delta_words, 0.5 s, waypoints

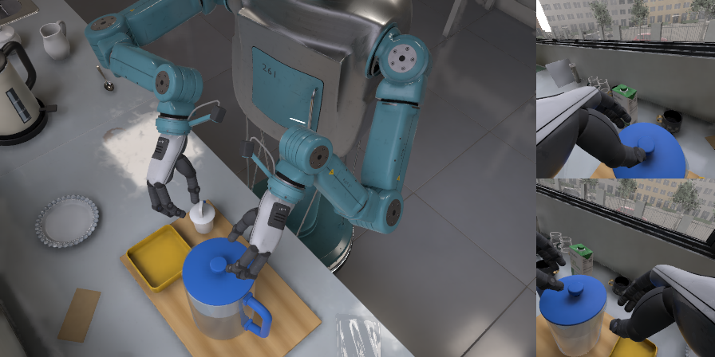R -134 776 498, 35 89 -30, -65 0 -76, 23, tips 15 28 124, 21 66 125, 4 66 125. L -40 772 397, -58 82 -4, -6 0 100, 45, tips 15 -17 125, 21 -77 125, 4 -77 125. Camera 1860, 2 81 59, 100 -3 0

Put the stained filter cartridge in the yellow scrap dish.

R right 0 tipaway 0 open 1t500500500i500500500m500500501 L left 7 down 13 tipaway 0 close 8t501492499i500504500m500502500
